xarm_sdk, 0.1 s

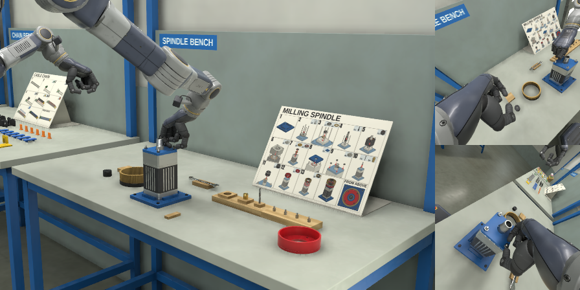R 545 -27 1010, -1 0 -100, -15 99 0, 7, tips 17 31 106, 18 63 108, 6 44 74, -10 40 66, -21 40 59. L 464 353 1151, -8 -33 -94, -97 25 -1, 8, tips 18 -30 106, 18 -64 108, 6 -43 74, -10 -40 66, -21 -39 59. Base. Camera -478 -1222 1382, 70 68 -22, 70 -71 1
right.set_servo_cartesian([545.3, -27.0, 1009.6, 179.9, -0.3, -171.3])
right.set_gripper_position(62)
right.move_thumb(17.2, 31.4, 106.0)
right.move_index(18.0, 63.1, 108.0)
right.move_middle(5.8, 43.8, 74.1)
right.move_ring(-9.9, 40.1, 66.3)
right.move_little(-21.3, 39.6, 58.7)
left.set_servo_cartesian([463.6, 353.1, 1151.4, -179.6, -19.8, -104.8])
left.set_gripper_position(75)
left.move_thumb(17.6, -30.3, 106.4)
left.move_index(17.8, -64.1, 108.2)
left.move_middle(6.0, -43.5, 74.0)
left.move_ring(-9.9, -39.9, 66.0)
left.move_little(-21.1, -39.1, 59.3)
base.move(0.0, 0.0, 0.0)

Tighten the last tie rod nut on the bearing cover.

right.set_servo_cartesian([545.5, -28.5, 1009.9, 180.0, -0.4, -171.3])
right.set_gripper_position(63)
right.move_thumb(17.2, 31.8, 106.0)
right.move_index(17.9, 62.9, 108.0)
right.move_middle(5.7, 43.9, 74.4)
right.move_little(-21.3, 38.6, 59.7)
left.set_servo_cartesian([462.5, 352.2, 1152.2, -179.6, -19.7, -104.8])
left.set_gripper_position(76)
left.move_thumb(17.7, -30.6, 106.8)
left.move_index(17.3, -64.2, 108.1)
left.move_middle(5.8, -43.9, 74.0)
left.move_ring(-10.2, -40.3, 65.4)
left.move_little(-21.2, -38.8, 59.4)
